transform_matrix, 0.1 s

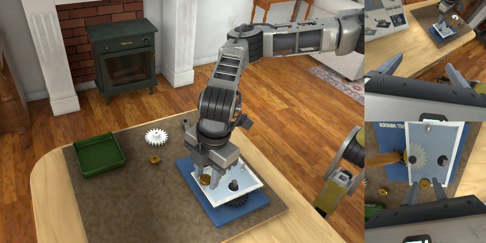R 497 -315 74, 0 0 -100, 0 100 0, 36. L 354 79 256, 41 -62 -67, -85 -52 -4, 110. Base. Camera 854 -58 601, -55 -53 -64, -72 69 4
right matrix: -1.000 0.004 0.001 0.497 0.004 1.000 -0.002 -0.315 -0.001 -0.002 -1.000 0.074; gripper: 0.036
left matrix: 0.322 -0.854 0.408 0.354 -0.587 -0.518 -0.622 0.079 0.743 -0.039 -0.668 0.256; gripper: 0.110
base: 0.000 0.000 0.000

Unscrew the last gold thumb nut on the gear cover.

right matrix: -0.906 0.424 0.000 0.498 0.424 0.906 -0.002 -0.316 -0.001 -0.001 -1.000 0.074; gripper: 0.042
left matrix: 0.322 -0.854 0.408 0.354 -0.587 -0.518 -0.622 0.079 0.743 -0.040 -0.668 0.256
